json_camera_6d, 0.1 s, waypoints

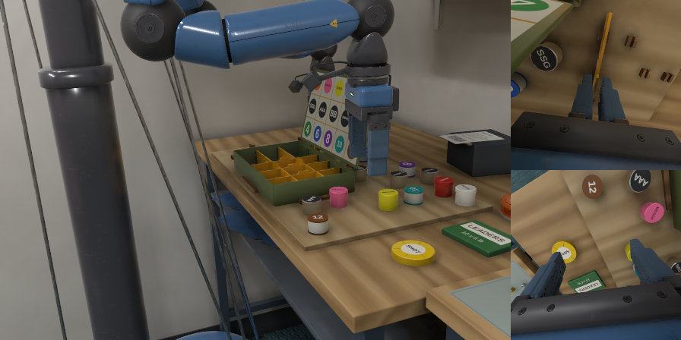R 183 -19 800, 6 95 30, -9 -30 95, 94. L 184 -104 1308, 6 95 31, -32 -27 91, 14. Base. Camera 376, -6 -95 -31
{"right": {"position": [0.183, -0.019, 0.800], "rotation": [-0.995, 0.083, -0.063, -0.085, -0.299, 0.950], "gripper": 0.094}, "left": {"position": [0.184, -0.104, 1.308], "rotation": [-0.946, 0.152, -0.285, -0.318, -0.272, 0.908], "gripper": 0.014}, "base": [0.000, 0.000, 0.000]}

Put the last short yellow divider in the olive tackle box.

{"right": {"position": [0.183, -0.020, 0.799], "rotation": [-0.995, 0.082, -0.063, -0.085, -0.299, 0.950], "gripper": 0.094}, "left": {"position": [0.185, -0.093, 1.312], "rotation": [-0.946, 0.154, -0.286, -0.319, -0.271, 0.908], "gripper": 0.014}, "base": [0.000, 0.000, 0.000]}
